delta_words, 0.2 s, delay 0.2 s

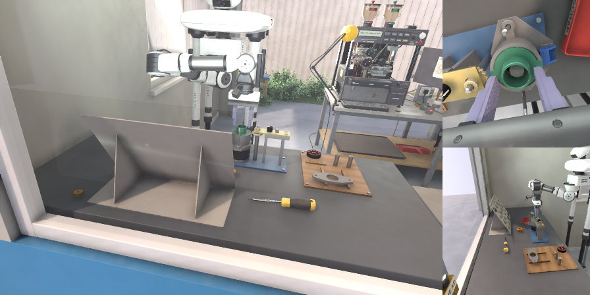R 95 359 983, 0 100 -1, -98 0 21, 46. Base. Camera 517, 2 43 90, 100 -4 0

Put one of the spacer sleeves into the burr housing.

R right 63 up 43 near 5 tipaway 0
